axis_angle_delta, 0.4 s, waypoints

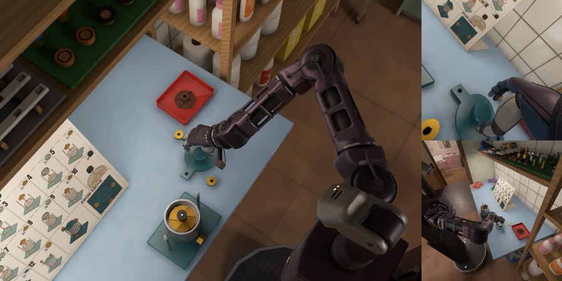R 490 -134 55, 0 0 -100, 98 22 0, 51, tips 12 7 104, 20 70 105, 5 71 105, -9 34 56, -18 33 50. Base. Camera 160 277 1305, 24 -33 -91, -81 -59 1

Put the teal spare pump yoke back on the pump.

position: -0.1 0.0 -2.8; gripper: 5.1; thumb: 0.0 0.0 0.0; little: 0.0 0.0 0.0
base: 0.0 0.0 0.0
